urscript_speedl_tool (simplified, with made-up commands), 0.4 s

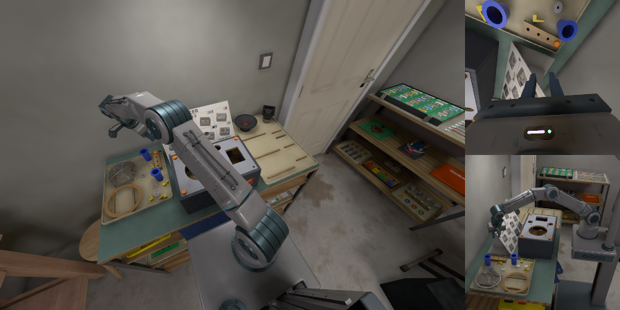R -420 550 575, 14 95 27, -82 -4 58, 26. Base. Camera 1599, 0 77 64, 100 0 0

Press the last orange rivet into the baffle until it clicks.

speedl(in_tool([0.061, 0.103, 0.192, -0.05, 0.02, -0.41]), a=5)
rq_move(195)
set_base([0.000, 0.000, 0.000])
